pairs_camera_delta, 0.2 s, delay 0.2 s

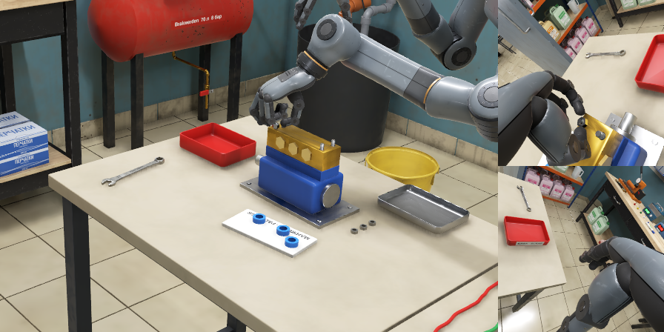R 179 -334 1959, -5 90 43, -100 -6 0, 96, tips 17 -13 122, 29 106 123, 6 107 125, -18 107 121. L 54 -78 1682, -5 90 44, 98 -5 21, 7, tips 15 -29 107, 25 -61 109, 6 -44 68, -13 -41 61. Base. Camera 787, 5 -90 -43

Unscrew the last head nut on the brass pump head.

R: position x=+0 y=+0 z=+0 | L: position x=+0 y=+0 z=+0 rotation rx=-0.7 ry=+11.3 rz=+5.4 grip=+2 thumb thumb_x=+1 thumb_y=+1 thumb_z=+0 index index_x=+0 index_y=-3 index_z=+0 middle middle_x=+0 middle_y=+0 middle_z=+6 ring ring_x=+0 ring_y=+0 ring_z=+6 | base forward=+0 left=+0 turn_left=+0.0
